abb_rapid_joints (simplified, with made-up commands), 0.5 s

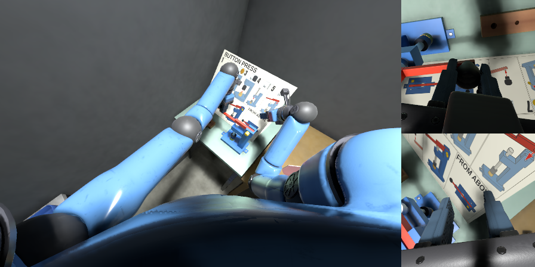R joints 38 10 132 22 -109 149, 471 -419 254, 61 -2 -79, 9 -99 10, 43. L joints -41 63 37 0 -100 148, 579 -216 220, 0 0 -100, 96 29 0, 31. Torso joints 744. Base. Camera 97 -12 800, 50 -9 -86, -17 -99 0
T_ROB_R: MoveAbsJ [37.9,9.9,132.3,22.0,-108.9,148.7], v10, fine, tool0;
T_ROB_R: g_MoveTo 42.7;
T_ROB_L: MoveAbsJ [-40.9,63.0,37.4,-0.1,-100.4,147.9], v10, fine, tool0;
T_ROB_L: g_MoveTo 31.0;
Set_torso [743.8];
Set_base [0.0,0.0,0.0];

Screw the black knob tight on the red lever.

T_ROB_R: MoveAbsJ [37.9,9.9,132.4,22.0,-108.9,148.7], v10, fine, tool0;
T_ROB_L: MoveAbsJ [-40.9,63.0,37.6,0.0,-100.5,89.6], v10, fine, tool0;
T_ROB_L: g_MoveTo 25.0;
Set_base [0.1,-0.1,0.0];
